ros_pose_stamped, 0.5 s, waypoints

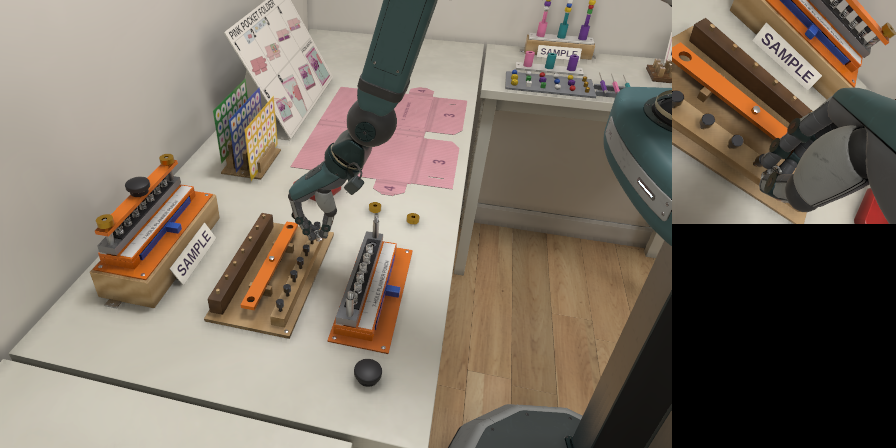R 561 -107 887, -12 3 -99, 96 -24 -13, 4, tips 15 36 124, 24 54 125, 6 55 125. Base. Camera 469 657 1486, 6 -79 -60, -100 -8 0
pose: {position: {x: 0.5607, y: -0.1073, z: 0.8873}, orientation: {x: -0.787, y: -0.613, z: 0.037, w: 0.051}}
gripper: {position: 0.0035}
thumb: {thumb_x: 0.0154, thumb_y: 0.0356, thumb_z: 0.1240}
index: {index_x: 0.0242, index_y: 0.0535, index_z: 0.1255}
middle: {middle_x: 0.0060, middle_y: 0.0547, middle_z: 0.1250}
base: {forward: 0.0000, left: 0.0000, turn_left: 0.000}

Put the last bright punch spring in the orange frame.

pose: {position: {x: 0.4763, y: -0.1318, z: 0.8793}, orientation: {x: -0.808, y: -0.571, z: 0.083, w: 0.118}}
gripper: {position: 0.0000}
thumb: {thumb_x: 0.0164, thumb_y: 0.0406, thumb_z: 0.1230}
index: {index_x: 0.0232, index_y: 0.0495, index_z: 0.1240}
middle: {middle_x: 0.0057, middle_y: 0.0519, middle_z: 0.1234}
base: {forward: -0.0001, left: 0.0000, turn_left: 0.000}
